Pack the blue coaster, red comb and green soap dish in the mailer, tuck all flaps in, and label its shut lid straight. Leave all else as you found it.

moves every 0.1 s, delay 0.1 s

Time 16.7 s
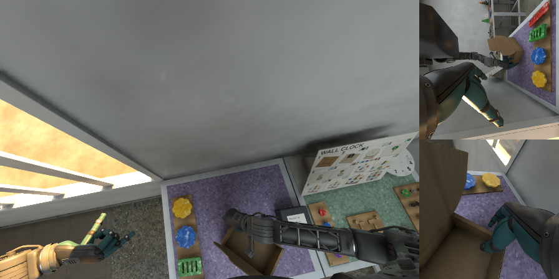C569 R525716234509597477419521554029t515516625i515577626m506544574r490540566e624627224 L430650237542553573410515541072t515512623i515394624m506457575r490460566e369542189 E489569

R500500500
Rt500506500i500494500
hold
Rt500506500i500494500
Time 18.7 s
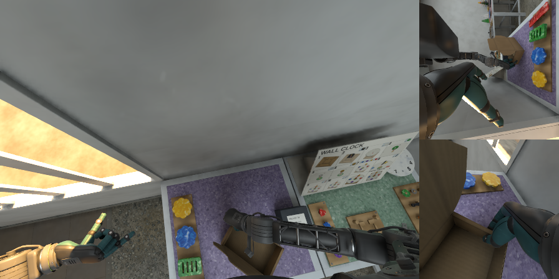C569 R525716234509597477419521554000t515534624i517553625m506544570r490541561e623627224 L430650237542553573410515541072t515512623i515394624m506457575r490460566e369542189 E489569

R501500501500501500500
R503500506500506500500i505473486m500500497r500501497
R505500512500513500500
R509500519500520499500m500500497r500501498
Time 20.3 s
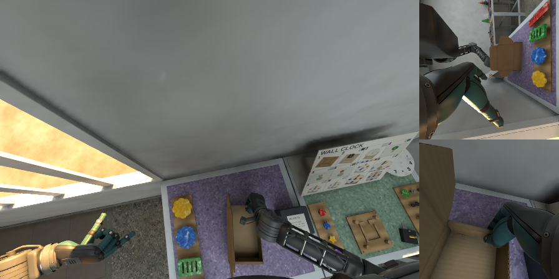C569 R544715254481597484526521594000t514534624i517553625m506545563r490543556e621624199 L431649238543553573410515542072t515512623i515394624m506457575r490460566e369541190 E489569

R512500496500527500500
R510500495500527499500
R508500493500527499500
R506500491500528499500e477504478
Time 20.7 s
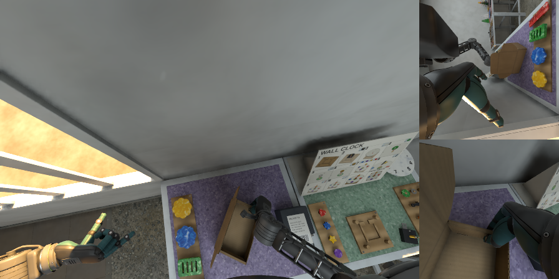C569 R549716252475597494564521574000t514534624i517553625m506545563r490543556e612628186 L430650237542553573410515541072t515512623i515394624m506457575r490460566e369542189 E489569

R505500490500528499500
R503500489500527499500t509528488i505475487
R500500487500527500500
R498500487500527500500
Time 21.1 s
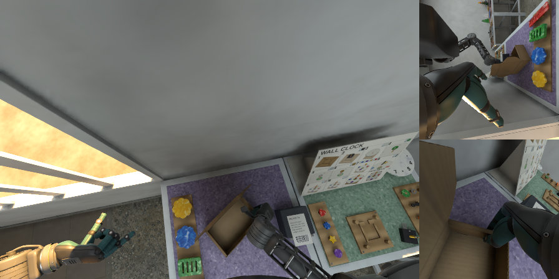C569 R551715248475597505589521541000t514534624i517553625m506545563r490543556e601627176 L431649238543553573410515541072t515512623i515394624m506457575r490460566e369541190 E489569

R496500487499527499500e470504485
R495500489499523499500e481505494
R496500492500517500500e492504501
R498500496500509500500e498502503
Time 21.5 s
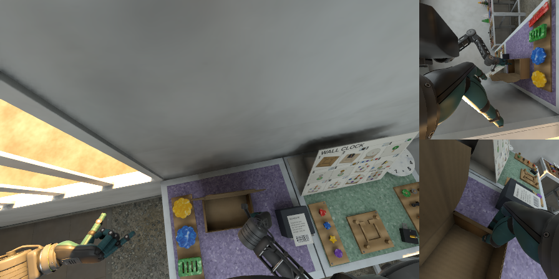C569 R549716244478597512597521510000t517534624i516553625m506545563r490543556e592630173 L430650237542553573410515541072t515512623i515394624m506457575r490460566e369542189 E489569

hold
Rt504529487
hold
hold
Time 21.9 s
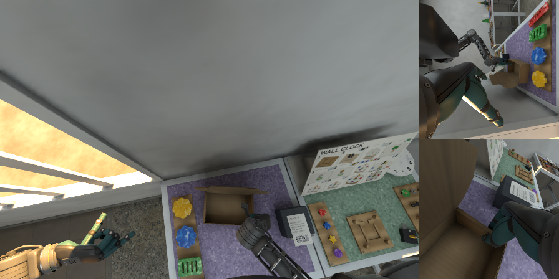C569 R549717243479597512598521508000t518534624i516553625m506545563r490543556e592631173 L430651237542553573410515541072t515512623i515394624m506457575r490460566e369543189 E489569

R500500500500497500500
R500500500500494500500
R500500501500490501500
R499500502500487501500t502528488
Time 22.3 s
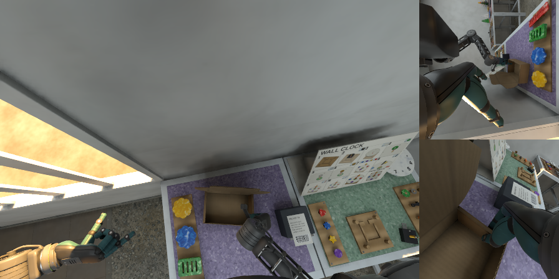C569 R549717243478597511597520513000t518534624i516553625m506545563r490543556e593631174 L430651237542553573410515541072t515512623i515394624m506457575r490460566e369543189 E489569

R499500501500488500500
R499500501500491500500t501522492i504480491
R500500501500495501500t500508498i501493498
Rt501499500i500501500
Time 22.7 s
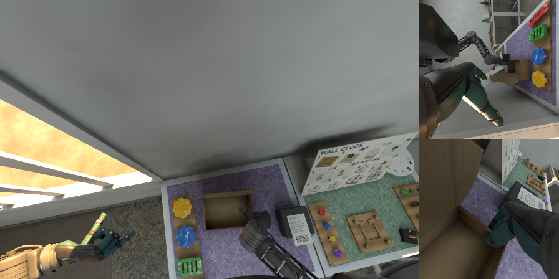C569 R548717244476597508594521529001t518534625i516554626m506545563r490543556e598630176 L430651237542553573410515541072t515512623i515394624m506457575r490460566e369543189 E489569

Rt501497500i500503500
R500500499500500500500t501496499i500505499
Rt499486499i499519499m500498503r500498504
R500500500t497489500i498516500m500499503r500499505
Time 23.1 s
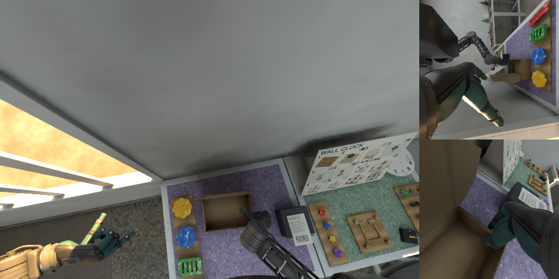C569 R548717244476597508593521529011t519527624i516562625m506544564r490543557e598630176 L430651237542553573410515541072t515512623i515394624m506457575r490460566e369543189 E489569

Rt497495500i499510500m500499507r500499505
Rm500500506r500499505
Rm500500506r500499504
Rt499501500m500500503r500499503
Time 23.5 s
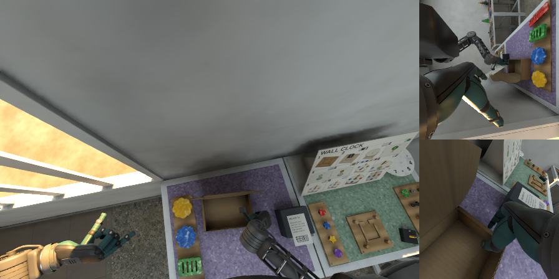C569 R548717244476597508593521529021t516522624i515572625m506543572r490541564e598630176 L430651237542553573410515541072t515512623i515394624m506457575r490460566e369543189 E489569

Rm500500502r500499502
R500499500m500500502
hold
hold
hold
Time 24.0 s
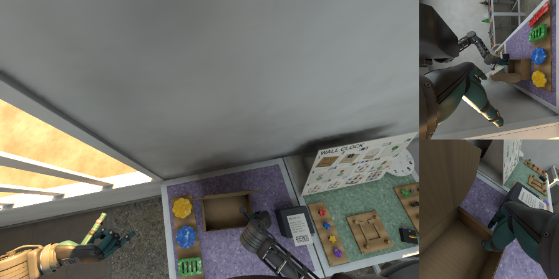C569 R548716244476597508593521529020t515522624i515572625m506543574r490540566e598630176 L430651237542553573410515541072t515512623i515394624m506457575r490460566e369543189 E489569

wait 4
R500498500 L500498500
R500492500e502493502 L500492500e500492500
R500483500e501484502 L500484500e500484500
R499476500e500478500 L500477500e500477500
R499473500e500477498 L500473500e502472501
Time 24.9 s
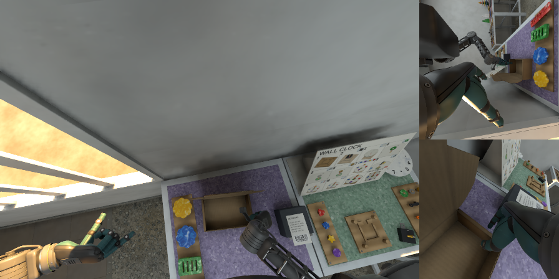C569 R549714246476597508594521529020t515522624i515572625m506543574r490540566e599627178 L431648240543553573410515541072t515512623i515394624m506457575r490460566e369540192 E489569

R500476500e500478499 L500475500e501475501
R500478500e500479500 L500478500e500478500
R500480500e500479501 L500480500e500480500
R500479500e500479501 L500479500e500479500
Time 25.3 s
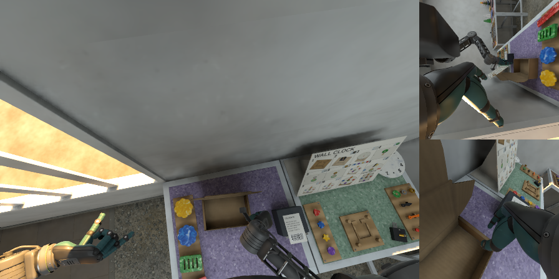C568 R546711245476597508593521529020t515522624i515572625m506543574r490540566e596625177 L428646239542553573410515541072t515512623i515394624m506457575r490460566e367536191 E489569

R500482500e500480501 L500482500e499482499
R500488500e499484502 L500489500e497489499
hold
L500499500
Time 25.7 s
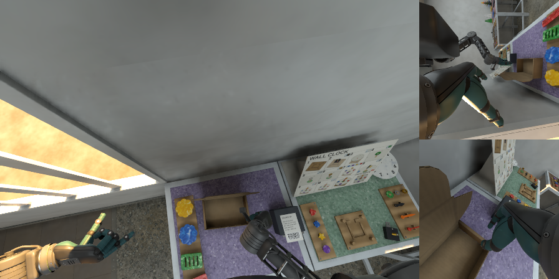C569 R549714246476597508594521528020t515522624i515572625m506543574r490540566e599627178 L432648241543553573410515542072t515512623i515394624m506457575r490460566e369540194 E489569

hold
hold
hold
R502500500499495502500t500495500i500505500 L504506495500502501500t500490502i500510502
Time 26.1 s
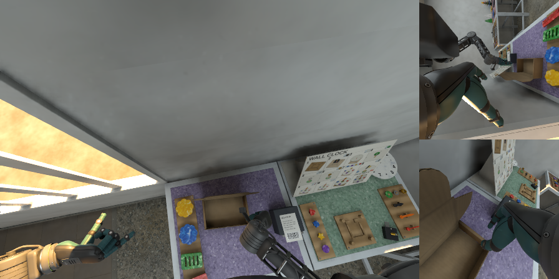C569 R545712246476597508594521528020t515522624i515572625m506543574r490540566e595625178 L427646241543553573410515542072t515512623i515394624m506457575r490460566e365538194 E489569

R504501500498489505500 L509513489500504501500t500488502i500511502
R509503500497480510500 L518524480500507502500t500486501i500514501
R511504501496473515500i500501500 L524533472499511503500t500490500i500511500
R512502502496468517500e559473535 L528538467499513504500i500500499
